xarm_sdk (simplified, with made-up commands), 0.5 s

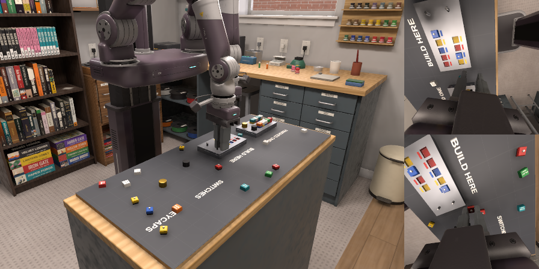R 451 -127 915, 1 0 -100, 98 -20 1, 14. L 346 42 927, 1 -1 -100, -94 34 -1, 24. Base. Camera 917 -755 1283, -60 69 -40, 75 66 1
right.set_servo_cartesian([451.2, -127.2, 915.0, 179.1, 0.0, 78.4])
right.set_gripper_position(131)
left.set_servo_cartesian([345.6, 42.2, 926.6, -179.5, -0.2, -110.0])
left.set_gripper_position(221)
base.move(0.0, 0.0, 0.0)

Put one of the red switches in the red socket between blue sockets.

right.set_servo_cartesian([376.4, -33.6, 912.9, 179.4, -0.1, 89.0])
right.set_gripper_position(4)
left.set_servo_cartesian([308.1, 114.2, 925.2, -179.7, 0.2, -140.7])
base.move(-0.2, 0.2, 0.0)
